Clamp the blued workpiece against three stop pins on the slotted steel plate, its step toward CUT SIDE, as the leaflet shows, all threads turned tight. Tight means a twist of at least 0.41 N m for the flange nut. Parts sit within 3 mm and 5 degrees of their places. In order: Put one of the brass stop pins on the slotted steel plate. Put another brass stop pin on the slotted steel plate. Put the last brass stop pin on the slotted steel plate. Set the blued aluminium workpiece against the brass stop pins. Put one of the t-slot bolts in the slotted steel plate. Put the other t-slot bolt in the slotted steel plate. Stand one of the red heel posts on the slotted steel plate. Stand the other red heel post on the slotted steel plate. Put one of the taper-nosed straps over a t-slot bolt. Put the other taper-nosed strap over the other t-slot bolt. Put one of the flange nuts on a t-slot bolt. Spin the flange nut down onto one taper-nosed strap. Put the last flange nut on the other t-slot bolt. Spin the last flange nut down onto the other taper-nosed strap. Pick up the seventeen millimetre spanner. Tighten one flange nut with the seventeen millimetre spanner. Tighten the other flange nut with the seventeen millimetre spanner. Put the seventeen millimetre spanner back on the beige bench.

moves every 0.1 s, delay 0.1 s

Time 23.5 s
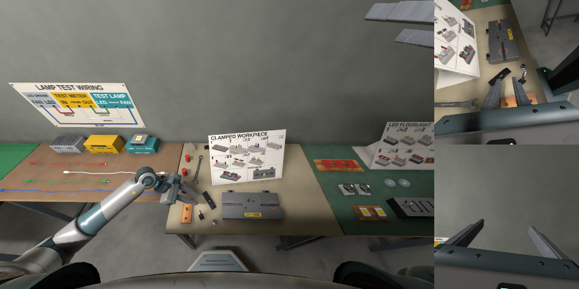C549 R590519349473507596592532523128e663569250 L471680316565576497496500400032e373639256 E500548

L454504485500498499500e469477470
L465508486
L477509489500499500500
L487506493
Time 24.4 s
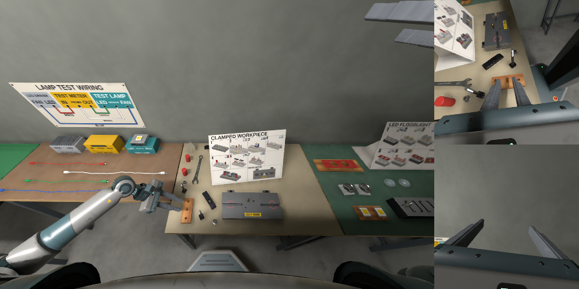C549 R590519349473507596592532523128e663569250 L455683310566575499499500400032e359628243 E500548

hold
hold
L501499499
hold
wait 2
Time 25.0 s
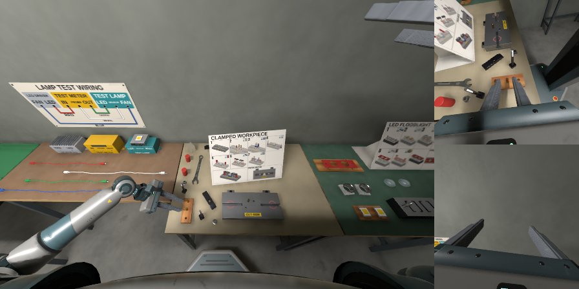C549 R590519349473507596592532523128e663569250 L455683310566575499499500400032e359629243 E500548

L505507498
L510514498
L513518498
L513518499
L511516499501499501500
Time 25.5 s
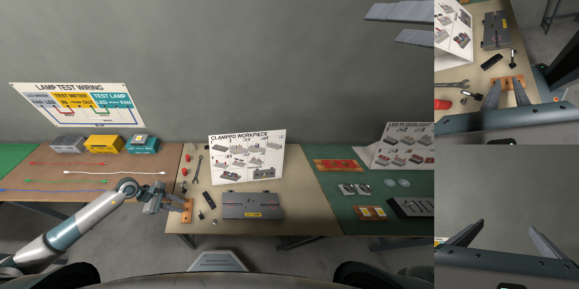C549 R590519349473507596592532523128e663569250 L458687310566575499498500400032e362631243 E500548

L509513499
L507511499
L505508499500500500500
L503506499
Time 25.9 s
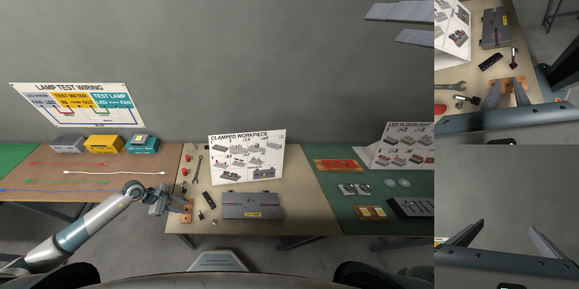C549 R590519349473507596592532523128e663569250 L461692310566576500499500400032e365634243 E500548

L501502499
hold
L500499499500500500468
hold
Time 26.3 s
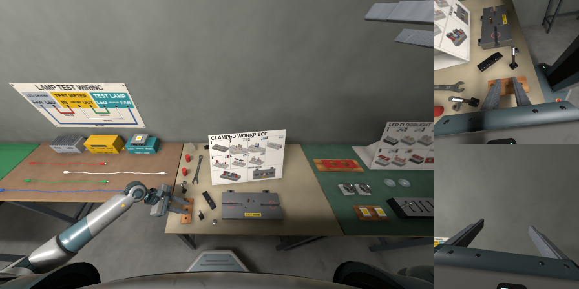C549 R590519349473507596592532523128e663569250 L462693310566575499499500400032e366635243 E500548

hold
L499500499
hold
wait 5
L498490499
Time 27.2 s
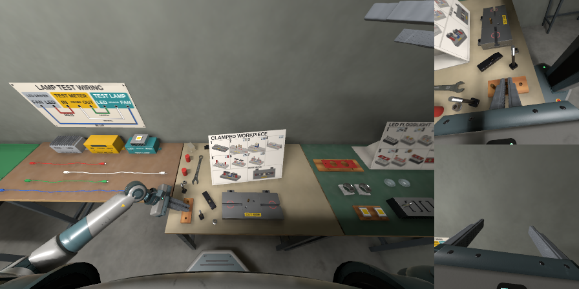C549 R590519349473507596592532523128e663569250 L462693310566575499499500400008e366635243 E500548

L499480499
L503473502
L508473505
L517477509500501500500
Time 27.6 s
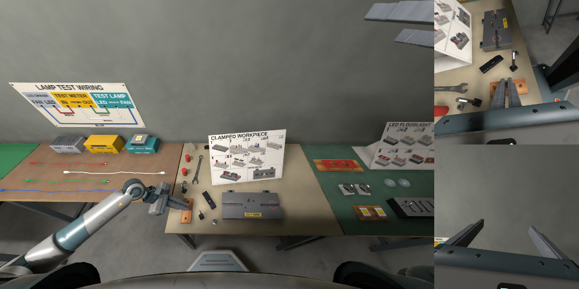C549 R590519349473507596592532523128e663569250 L462688310565576499499500400008e365634244 E500548

L526482511500502500500
L538488509500503500500
L547491507500503500500
L557494503500504500500e545526527
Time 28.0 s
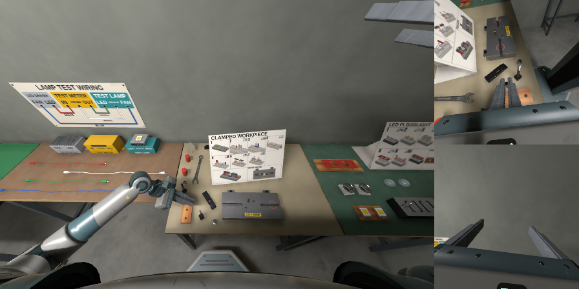C549 R590519349474507596592532523128e663569250 L471682314565576498497500400008e369637251 E500548

L564494500e551528526
L568495497501503500500e555527524
L569495495e556525522
L569495495e557522520
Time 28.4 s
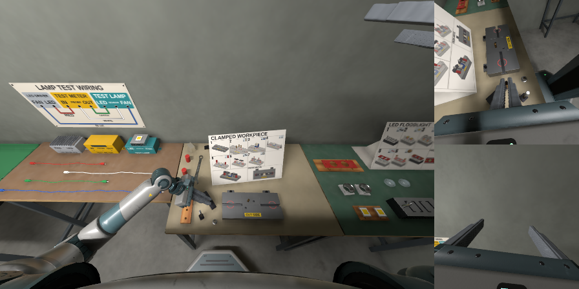C549 R590519349474507596592532523128e663569250 L492681314565576495493500400008e385646259 E500548

L568496494e559521517
L568497494500499499500
L567498494500497499500
L562501495500496500500
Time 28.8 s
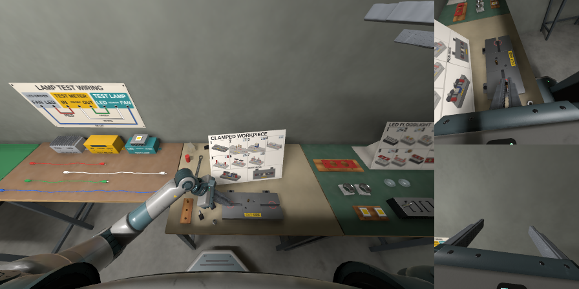C549 R590519349474507596592532523128e663569250 L515680312565576495493500400008e404653265 E500548

L555504496501496500500
L542510497501496500500
L531514497
L517511497
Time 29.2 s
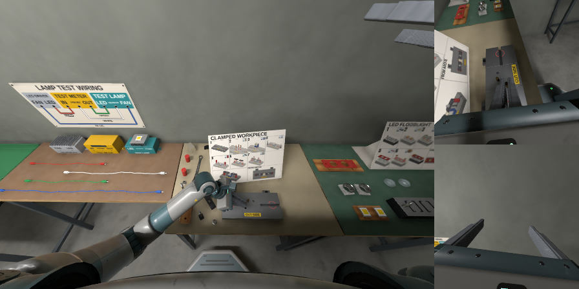C549 R590519349474507596592532523128e662569250 L532682311565576498497500400008e420657267 E500548

L508506498
hold
hold
L499499499
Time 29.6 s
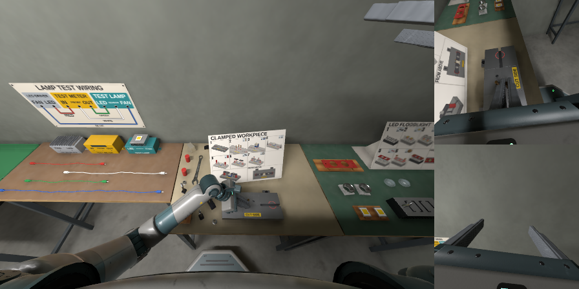C549 R590519349473507596592532523128e663568250 L536685311565576499498500400008e424657266 E500548

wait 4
L499498499
hold
hold
L499500500
L499502500
L499504500
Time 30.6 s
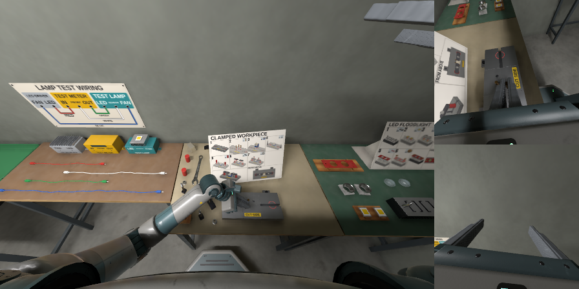C549 R590519349473507596592532523128e663569250 L536685311565576499498500400008e424657266 E500548

L500506499499500499500
L500506499
hold
L499503499
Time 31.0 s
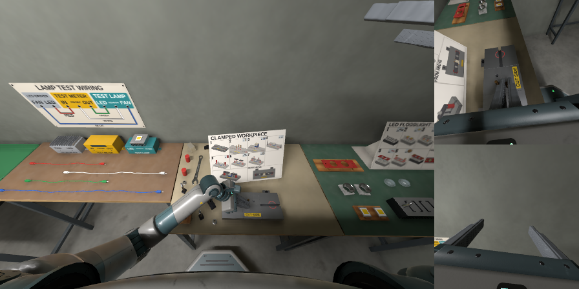C549 R590519349473507596592532523128e663569250 L536687311566575499498500400008e424658265 E500548

L499502499
L499502499
L499502499
L499502499
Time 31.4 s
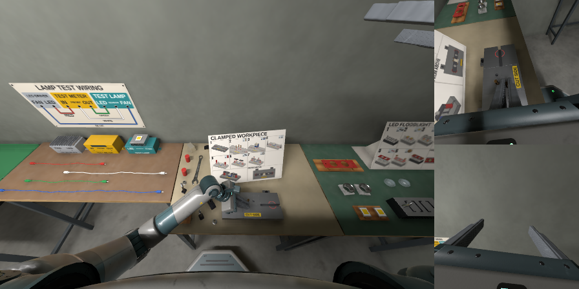C549 R590519349473507596592532523128e663569250 L536688311566575498498499400008e423658265 E500548

L499504499
L499505499
L499505499
L499504499
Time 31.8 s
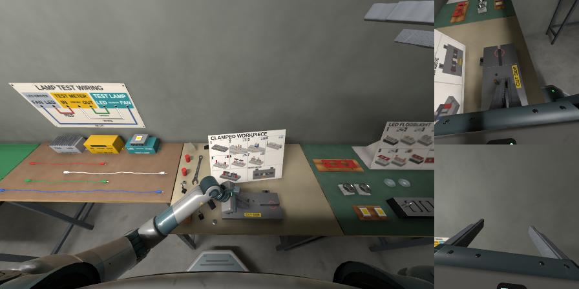C549 R590519349473507596592532523128e663569250 L536689311566575498498499400008e423658265 E500548

L499503499
L499502499
L499502499
hold
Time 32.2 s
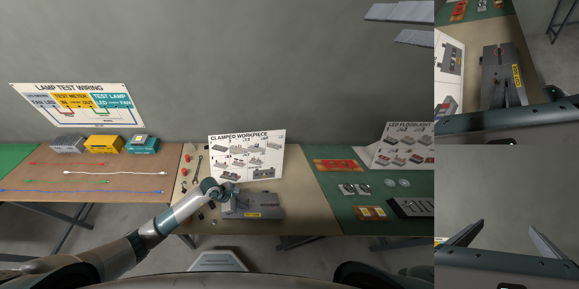C549 R590519349473507596592532523128e663569250 L536691311566575498498499400008e423658264 E500548

hold
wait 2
R498498499501500500500
R498495500502500501500
R498492502503500503500
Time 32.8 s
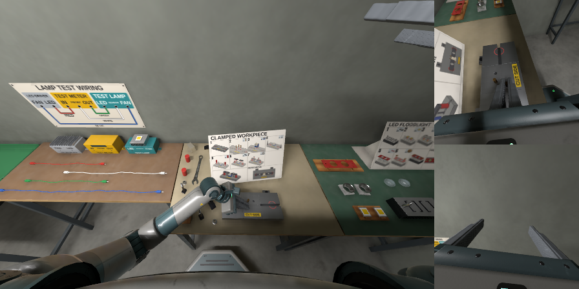C549 R590519349473507596592532523128e662569250 L536691311566575498498499400008e423658264 E500548

R499489504505500504500e499505502
R499486505506500505500e499505503
R498484506508500506500e499507503
R497481506510500507500e498508505
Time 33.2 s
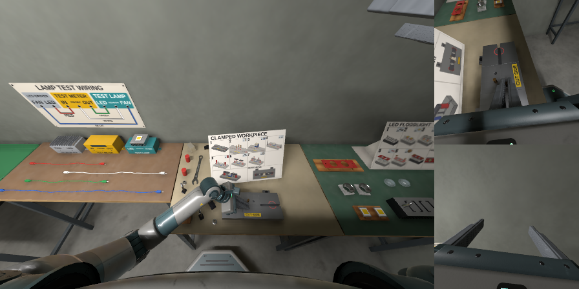C549 R590516351473501596591534525128e662569250 L536691311566575498498499400008e423658264 E500548

R496478506511499507500e498509506
R495476506513498508500e497512507
R495474505514497508500e496513508 Le504501498
R493474503515496509500e496514508
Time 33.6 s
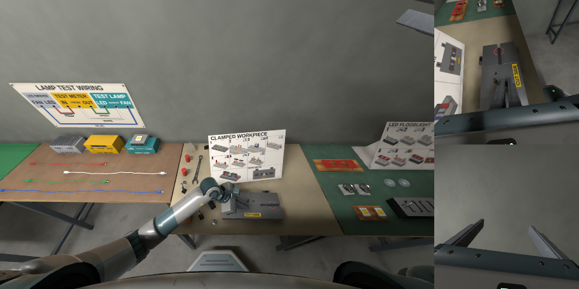C549 R589509353473486595587539531128e662572252 L536691311566575498498499400008e423658264 E500548

R491473501516495508500e496515509
R487474498517494508500e495515510
R484475496518492507500e494516511
R480478493518490506500e494517510
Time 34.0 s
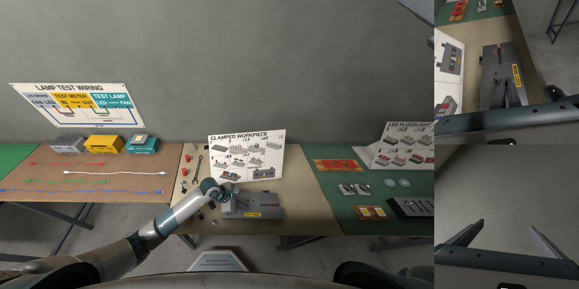C549 R587501354470467589581540542128e660575255 L536691311566575499498500400008e424658263 E500548

R476482490518489504500e493518511
R471486487517487502500e493519512
R466492484516486500500e492520513
R461498482515484498500e492518512
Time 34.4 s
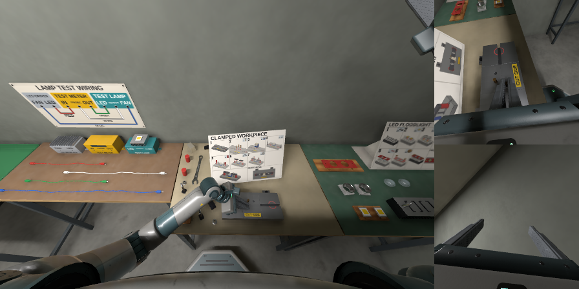C549 R579495351461449576573534560128e659580258 L536691311566575498498499400008e424658263 E500548

R457505480515483495500e492518511
R453514479513482492500e491518511
R449524478511481490500e491519511
R446533479508481487500
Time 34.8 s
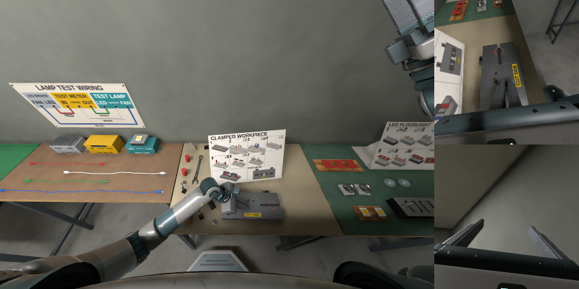C549 R566497345445440558561519577128e656586262 L536691311566575498498499400008e424658263 E500548

R443542480506481484500
R443551481504482481500e489518512
R444560482502482479500e488518512
R445570485499484477500e487519512
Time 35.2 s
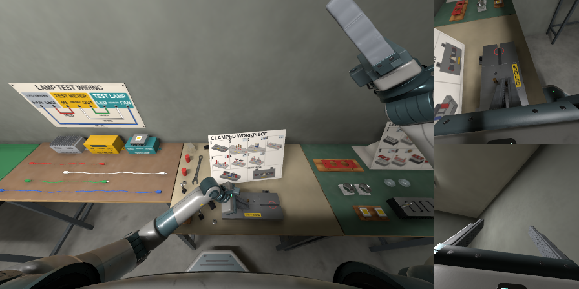C549 R548511339425448541546504589128e653592266 L536691311566575498498499400008e424658263 E500548

R447578489497485475500e488517512
R452582492495488474500e489515512
R458586495493490473500e489514511
R464589498492493472500e489513511
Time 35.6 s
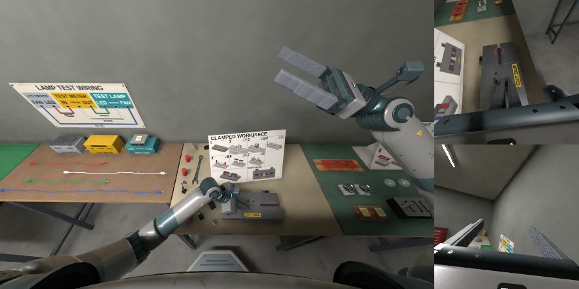C549 R531536336408471528530497595128e649598270 L536691311566575498498499400008e424658263 E500548

R471590501491495471500e489512511
R477591504490497471500e489511511
R484589507489500472500e488511511
R490586509489502473500e489510510
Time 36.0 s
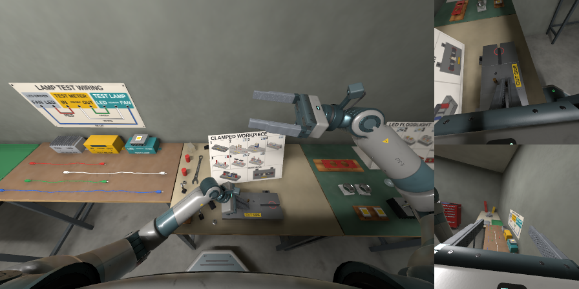C549 R522566337403504524524498597128e645603273 L536691311566575498498499400008e424658263 E500548

R496581510490504474500e490510509
R501576511490506475500e489509510
R505571511491507476500e490509509
R508565512492508478500e490508509
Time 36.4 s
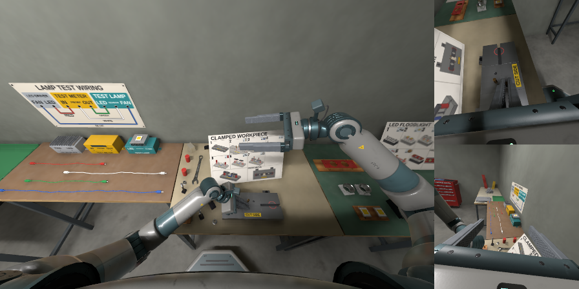C549 R521593341409533526528503596128e642607275 L536691311566575498498499400008e424658263 E500548

R510558512493509479500e491507509
R512552511493509481500e491507508
R512545510494509483500e491507508
R513539509495509485500e492506506
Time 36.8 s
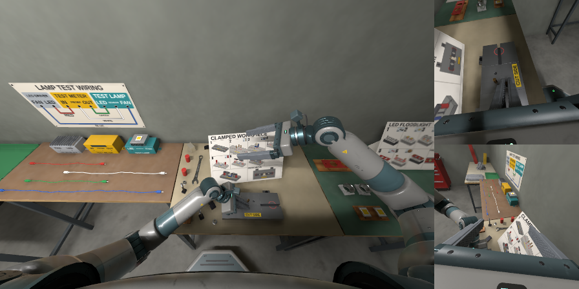C549 R524613345422555530538503593128e639610277 L536691311566575498498499400008e424658263 E500548

R512533508496508487500e493505506
R511526507497508489500e494505505
R509521506498506491500
R508516504498505493500
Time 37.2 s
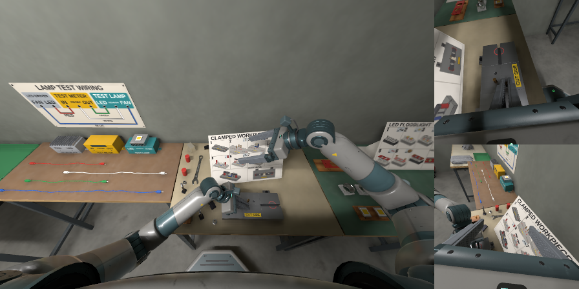C549 R529624348433566534546502589128e637612279 L536691311566575498498499400008e424658263 E500548

R506511502499504495500
R503506501
hold
hold
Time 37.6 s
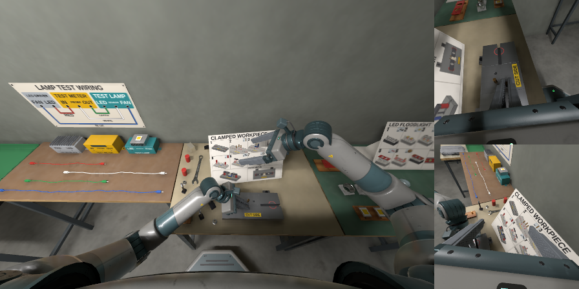C549 R531627349438570535550500587128e636613279 L536691311566575498498499400008e424658263 E500548

R499499499500500499500
hold
hold
R492506496 L499500499500500500512
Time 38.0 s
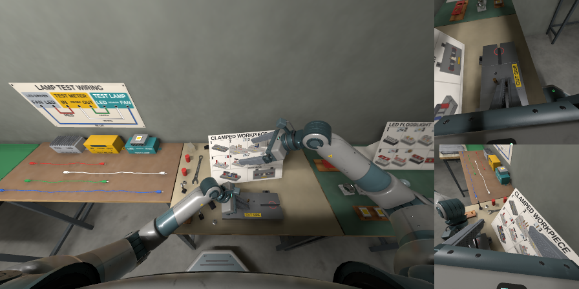C549 R531628349439571535550500586128e636613280 L536691311566575498498499400008e424658263 E500548

R483514493499499499500 L498498499
R473522487498499498500 L493490499
R466526482498499497460 L485479500
R460530476498499496460 L475471502
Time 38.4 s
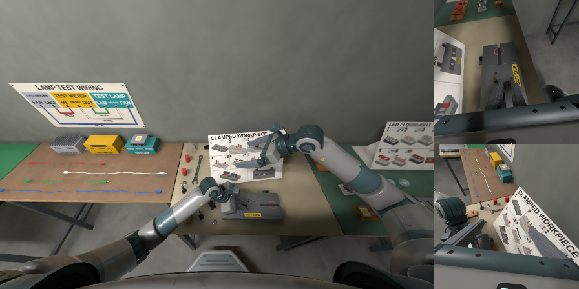C549 R525633347439572534550501587127e632616281 L535689311566575498498499400020e424658263 E500548

R456532472498498495460 L466467506501499499500
R453533470498497496460 L456469512
R452534470498497496460 L448473518500499498500
R452536471499496497484 L442477523500498497500e454485505
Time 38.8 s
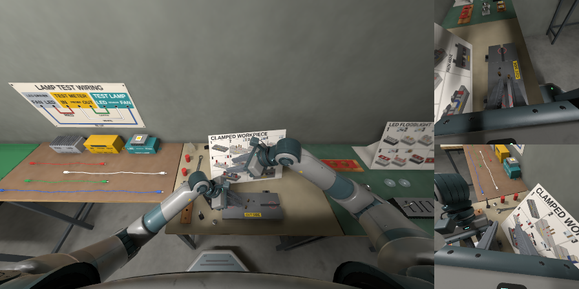C549 R512643338442575531547500588035e622625284 L524679313566575500499500400020e416656265 E500548

R451536472499495497500 L439479525500497497500e452483502
R451537473499494498500 L437481526500496498500e453482500
R451537474500494499500 L437483527500496498500
R452539476501493501500 L436485527500495499500
